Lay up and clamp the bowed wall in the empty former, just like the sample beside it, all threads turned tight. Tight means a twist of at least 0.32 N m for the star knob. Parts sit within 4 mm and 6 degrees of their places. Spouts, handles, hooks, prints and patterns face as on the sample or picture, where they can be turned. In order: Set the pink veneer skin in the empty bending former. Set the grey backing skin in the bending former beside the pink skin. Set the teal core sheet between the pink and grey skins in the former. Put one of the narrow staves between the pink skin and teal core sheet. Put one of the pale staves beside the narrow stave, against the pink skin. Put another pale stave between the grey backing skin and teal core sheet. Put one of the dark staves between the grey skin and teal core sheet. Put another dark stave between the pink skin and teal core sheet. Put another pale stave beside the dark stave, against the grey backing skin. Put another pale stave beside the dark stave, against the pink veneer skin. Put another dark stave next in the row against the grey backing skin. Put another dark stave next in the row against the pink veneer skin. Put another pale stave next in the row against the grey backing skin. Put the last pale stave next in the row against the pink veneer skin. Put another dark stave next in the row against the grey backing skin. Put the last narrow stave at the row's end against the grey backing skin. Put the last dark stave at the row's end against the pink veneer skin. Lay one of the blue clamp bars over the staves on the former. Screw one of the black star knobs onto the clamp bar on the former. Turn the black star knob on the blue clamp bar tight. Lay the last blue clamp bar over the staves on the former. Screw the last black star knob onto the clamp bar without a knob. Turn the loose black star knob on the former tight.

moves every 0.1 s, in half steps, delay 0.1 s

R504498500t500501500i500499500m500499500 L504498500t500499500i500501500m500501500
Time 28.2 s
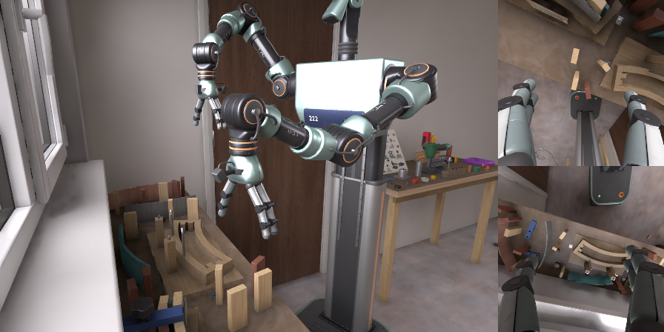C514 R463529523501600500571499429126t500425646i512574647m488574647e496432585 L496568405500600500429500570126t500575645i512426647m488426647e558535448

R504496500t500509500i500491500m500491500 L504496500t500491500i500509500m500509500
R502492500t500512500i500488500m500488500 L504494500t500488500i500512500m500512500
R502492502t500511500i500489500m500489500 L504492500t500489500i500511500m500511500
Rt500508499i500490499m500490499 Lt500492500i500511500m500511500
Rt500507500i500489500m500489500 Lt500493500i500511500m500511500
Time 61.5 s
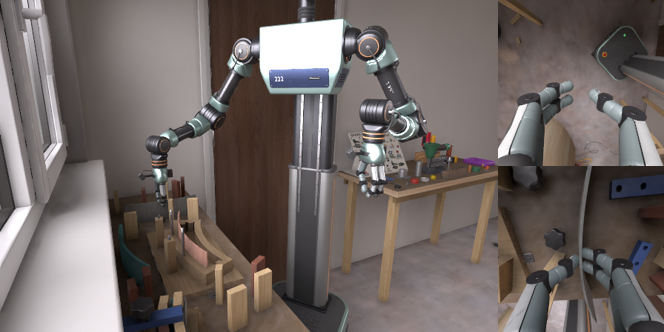C514 R412610541500600500459500591000t500492645i512507646m488507646e458530602 L588574469500600501478499597023t500521645i512481646m488481646e642533524

hold
hold
hold
R502498500
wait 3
R502482500
R502460500500498500500
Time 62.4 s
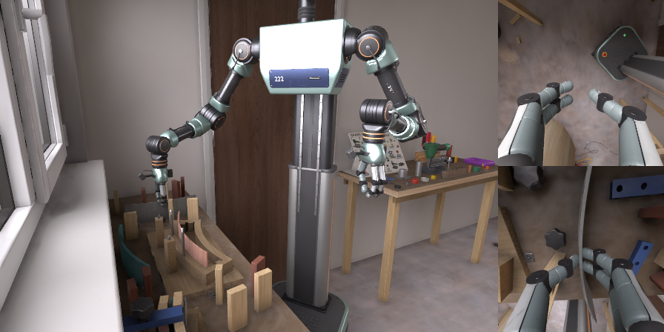C514 R413610541500600500459500591000t500492645i512507646m488507646e458530602 L588574469500600501478499597023t500521645i512481646m488481646e642533524

R502430496500490500500
R505408490500482500500
R507394484500472500500
R509396482500466500500
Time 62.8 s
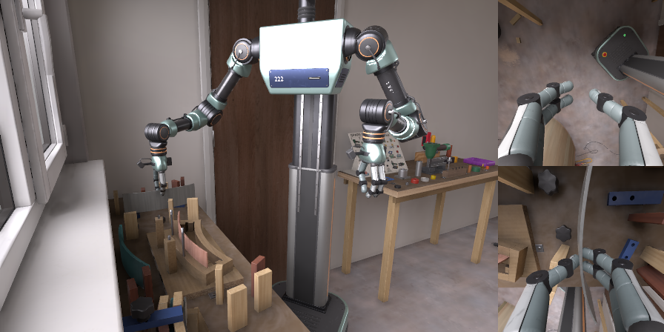C514 R413595539500600500451500587000t500492645i512507646m488507646e454527606 L588574469500600501478499597023t500521645i512481646m488481646e642533524

R511418479500462500500
R512446475500456500500
R514468469500444500500
R518474463500434502500
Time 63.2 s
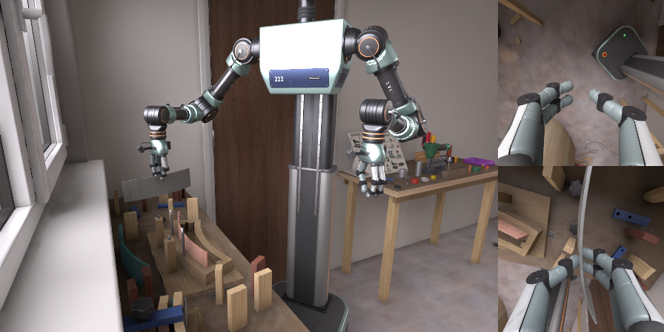C514 R415581534500600500428500569000t500492645i512507646m488507646e449523607 L588574469500600501478499597023t500521645i512481646m488481646e642533524

R520476461500428502500
R520478461502426502500
R520478461502426500500
R522478459500426500500
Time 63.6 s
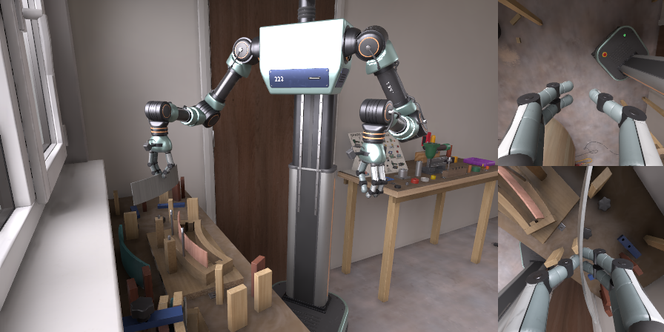C514 R418577526499600500403499525000t500492645i512507646m488507646e452527599 L588574469500600501478499597023t500521645i512481646m488481646e642533524

R520478461498426502500
R522478461498426502500
R522482461500424502500
R524486461500424500500
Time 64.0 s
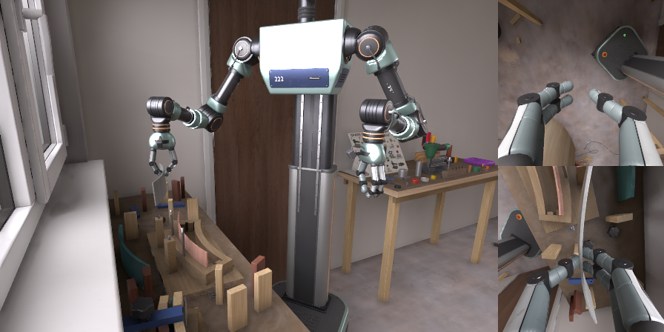C514 R423572518498600498404498473000t500492645i512507646m488507646e456531590 L588574469500600501478499597023t500521645i512481646m488481646e642533524

R524492463500424500500
R524494463498424500500
R524496463498424500500
R524496463498426500500
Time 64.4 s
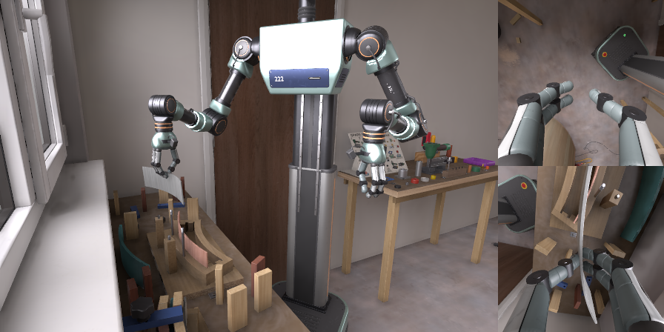C514 R427571510500600497431497428000t500492645i512507646m488507646e461534581 L588574469500600501478499597023t500521645i512481646m488481646e643533524

R524496463498422500500
R524496463498424500500
R526496463498424500500
R528496464498424500500
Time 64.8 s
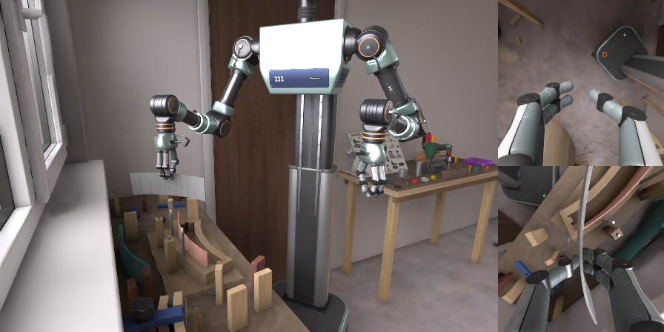C514 R432571502502600496477496403000t500492645i512507646m488507646e466536573 L588574469500600501478499597023t500521645i512481646m488481646e643533524

R528496466500422500500
R526494465500424500500
R528496466498424500500
R528496466498424500500
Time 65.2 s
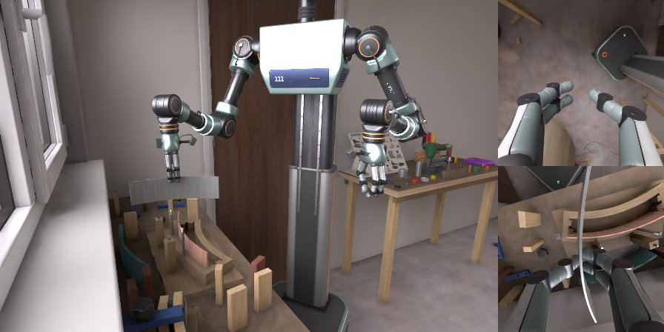C514 R438570494504600497530496405000t500492645i512507646m488507646e471536564 L588574469500600501478499597023t500521645i512481646m488481646e643533524

R530496468500424498500
R530494468500424498500
R530496468500424498500
R530496466500424500500
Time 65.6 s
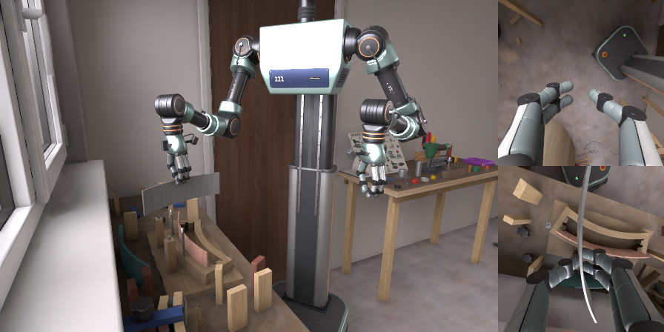C514 R444570487506600499575495434000t500492645i512507646m488507646e476534555 L588574469500600501478499597023t500521645i512481646m488481646e643533524

R530496466500424500500
R532498468500426498500
R528506474500434498500
R525520477500442498500
